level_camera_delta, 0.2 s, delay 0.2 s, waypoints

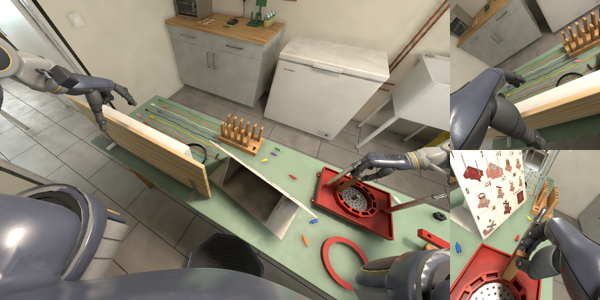R 512 527 251, -28 95 -16, -84 -16 52, 6, tips 15 36 124, 23 58 126, 6 58 125, -10 42 56, -22 42 51. L -319 299 350, 0 100 0, -33 0 -95, 96, tips 15 12 123, 23 -106 124, 6 -106 125, -10 -40 66, -21 -39 60. Base. Camera 1472, 0 81 59, 100 0 0

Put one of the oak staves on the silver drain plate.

R500512500501499501494t504525489i498487495m499488494r500500500l501499501 L500500500500500500500t500500500i500500500m500500500l500500500
